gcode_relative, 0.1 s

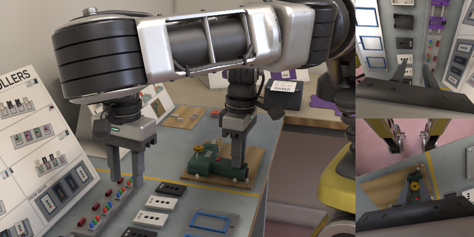R 237 13 53, 0 0 -100, -18 98 0, 23. L 329 286 101, 0 0 -100, 100 10 0, 41. Base. Camera -163 810 495, 54 -76 -36, -82 -58 -1

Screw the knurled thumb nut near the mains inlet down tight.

T1 G91 G1 X-0.8 Y0.8 Z0.0 A-0.1 B-0.3 C-11.8 S12.7
